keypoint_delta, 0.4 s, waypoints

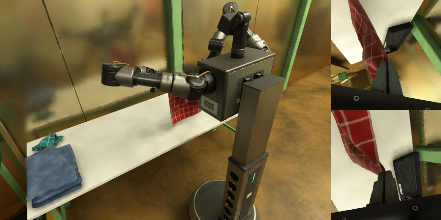R 232 575 1372, -30 82 48, -43 -57 70, 2. L -14 570 1220, 38 58 72, -44 -57 69, 2. Base. Camera 964, -4 54 84, 100 7 0

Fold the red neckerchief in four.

R499529512497497504501503498 L488529506503503497499498503 B500500500
